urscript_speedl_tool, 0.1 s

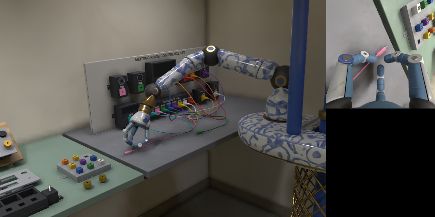R -162 494 1258, -41 81 -43, -90 -29 31, 19, tips 0 -17 133, 15 8 133, -16 9 133. Base. Camera 526, -1 26 97, 100 5 0

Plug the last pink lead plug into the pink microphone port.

speedl(in_tool([0.008, -0.005, 0.023, 0.02, 0.02, -0.04]), a=5)
rq_move(220)
set_thumb([0.000, 0.000, 0.000])
set_index([0.000, 0.000, 0.000])
set_middle([0.000, 0.000, 0.000])
set_base([0.000, 0.000, 0.00])
